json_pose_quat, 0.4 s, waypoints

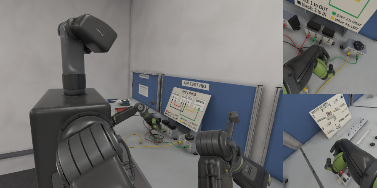R 475 -267 222, 57 50 -66, 50 -84 -21, 12, tips 17 28 107, 17 67 108, 6 43 74, -10 40 66, -22 39 60. L 556 311 95, 15 -72 -68, -80 -50 35, 12, tips 17 -28 106, 17 -66 108, 6 -44 74, -10 -40 66, -21 -39 59. Base. Camera 10 -482 535, 43 88 -18, 90 -43 4
{"right": {"position": [0.475, -0.267, 0.222], "rotation": [0.200, -0.888, -0.198, -0.364], "gripper": 0.012, "thumb": [0.017, 0.028, 0.107], "index": [0.017, 0.067, 0.108], "middle": [0.006, 0.043, 0.074], "ring": [-0.010, 0.040, 0.066], "little": [-0.022, 0.039, 0.060]}, "left": {"position": [0.556, 0.311, 0.095], "rotation": [0.321, 0.830, -0.386, 0.242], "gripper": 0.012, "thumb": [0.017, -0.028, 0.106], "index": [0.017, -0.066, 0.108], "middle": [0.006, -0.044, 0.074], "ring": [-0.010, -0.040, 0.066], "little": [-0.021, -0.039, 0.059]}, "base": [0.000, 0.000, 0.000]}

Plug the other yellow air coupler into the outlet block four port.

{"right": {"rotation": [0.199, -0.888, -0.198, -0.364], "thumb": [0.017, 0.027, 0.106], "index": [0.017, 0.067, 0.107], "little": [-0.021, 0.039, 0.060]}, "left": {"position": [0.517, 0.347, 0.088], "rotation": [0.302, 0.721, -0.586, 0.216], "index": [0.017, -0.067, 0.108]}}
